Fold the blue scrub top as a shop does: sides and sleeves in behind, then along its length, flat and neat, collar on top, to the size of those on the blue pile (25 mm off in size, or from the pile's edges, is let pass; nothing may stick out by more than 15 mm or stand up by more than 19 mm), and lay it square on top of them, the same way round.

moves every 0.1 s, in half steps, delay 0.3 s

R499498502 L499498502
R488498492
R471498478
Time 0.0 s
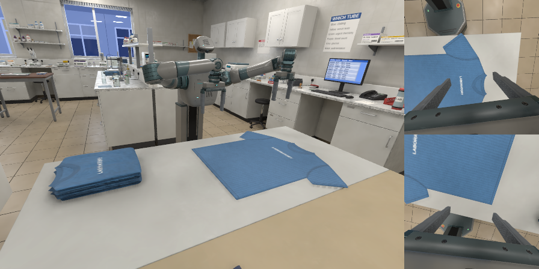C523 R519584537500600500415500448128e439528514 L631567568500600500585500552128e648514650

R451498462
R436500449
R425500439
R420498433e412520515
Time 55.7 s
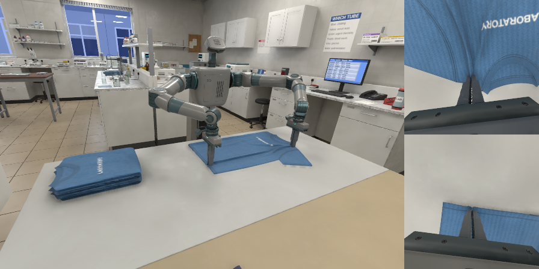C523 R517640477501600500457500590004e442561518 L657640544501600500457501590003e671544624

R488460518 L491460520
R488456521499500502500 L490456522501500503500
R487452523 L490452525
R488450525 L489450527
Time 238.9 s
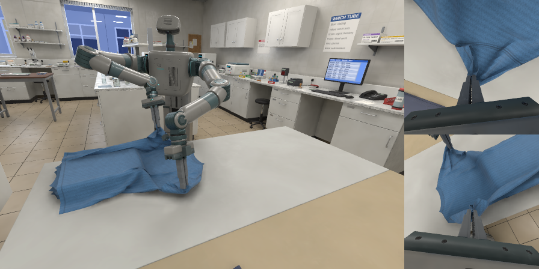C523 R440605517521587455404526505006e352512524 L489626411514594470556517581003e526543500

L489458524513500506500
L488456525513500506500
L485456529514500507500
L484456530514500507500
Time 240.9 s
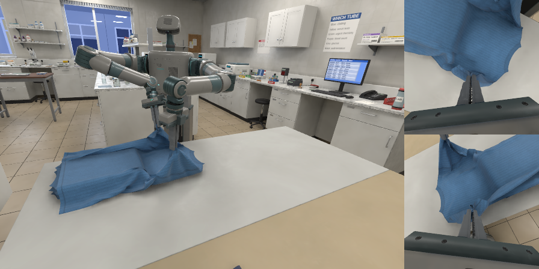C523 R440605518521587455404526505006e352512524 L473599442492599514554492584003e531533500

L464506575517500511500
L465510573517500511500
L466514571513500509500
L466522571512500508500
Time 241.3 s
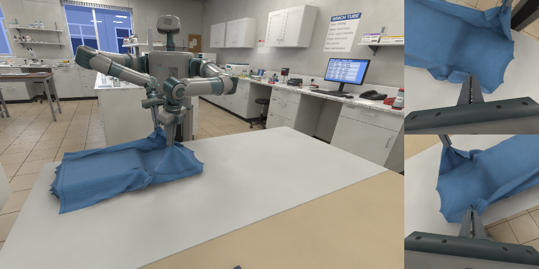C523 R440605518521587455404526505006e352512524 L467600454487596523555488583003e535536502

L467532570508500506500
L468540568505500506500
L469550566505500506500
L470554562505498506500e508536510
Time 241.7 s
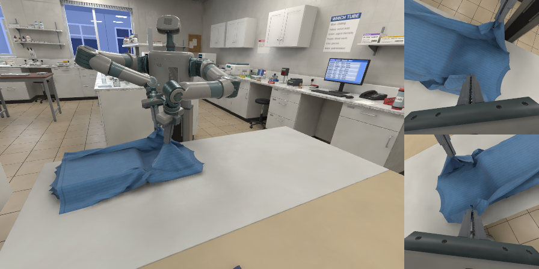C523 R440605518521587455404526505006e352512524 L462603465482594530555485582003e538541503

L473558557
L474556552504500505500
L478558550
L479558546501500503500
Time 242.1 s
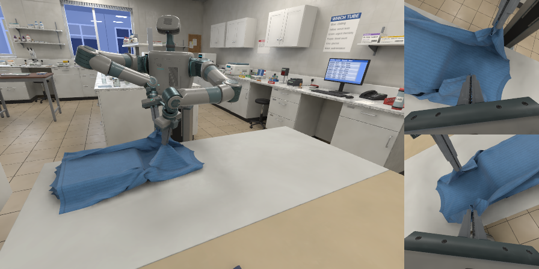C523 R440605518521587455404526505006e352512524 L457611475479592533555484582003e540547505

L482560541
L482558536
L484556530499500502500
L486552527
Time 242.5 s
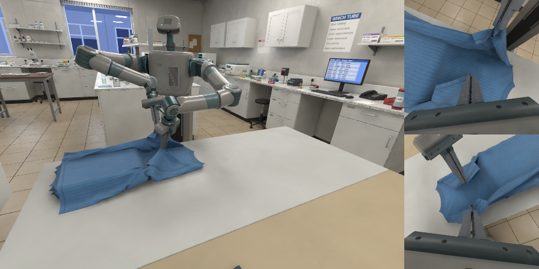C523 R440605518521587455404526505006e352512524 L454620482477591534556484581003e540551506

L490546522497500501500
L492540519497500498500
L493534514495498497500
L494528513
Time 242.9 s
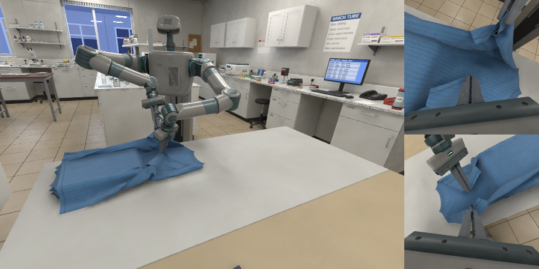C523 R440605518521587455404526505006e352512524 L451630488477591533556484582003e540558508

L497518508497500498500
hold
hold
hold
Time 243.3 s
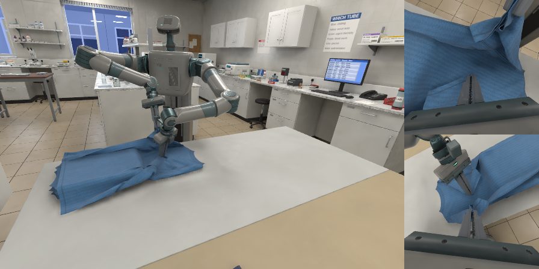C523 R440605518521587455404526505006e352512524 L450636490478592531555485582003e539560509

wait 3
L498500503
hold
hold
L503498507
L505496513502498501500
L508494520503498502500
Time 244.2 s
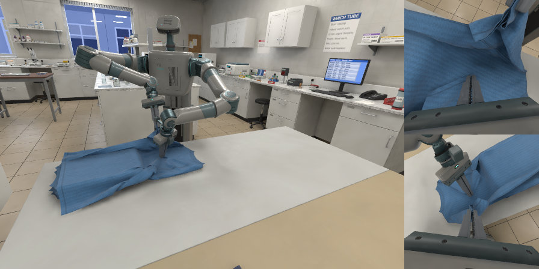C523 R440605518521587455404526505006e352512524 L450637490478593531555486582003e539561509

L509494523506498502500
L509496526508498503500
L509498526509498504500
L508500527509498504500
